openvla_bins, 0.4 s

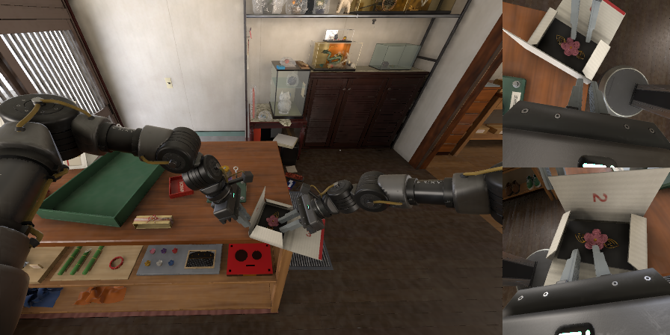R 106 188 629, -77 50 39, -1 -62 78, 24. L -16 158 574, 49 70 52, -4 61 -79, 14. Base. Camera 555, 0 -79 -62

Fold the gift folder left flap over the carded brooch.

128 128 128 128 128 128 55 156 128 150 127 130 127 30 128 128 128
